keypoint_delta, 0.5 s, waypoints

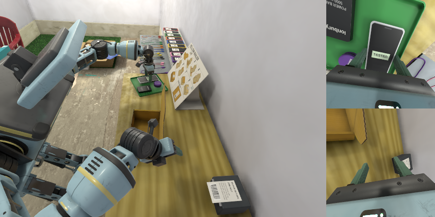R 66 551 337, 51 80 31, 84 -55 4, 72. L -59 709 1083, 0 100 0, -41 0 91, 74. Base. Camera 1582, 5 68 73, 100 -7 0

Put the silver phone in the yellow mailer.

R500500500 L501434458482501482516500514 B500500500
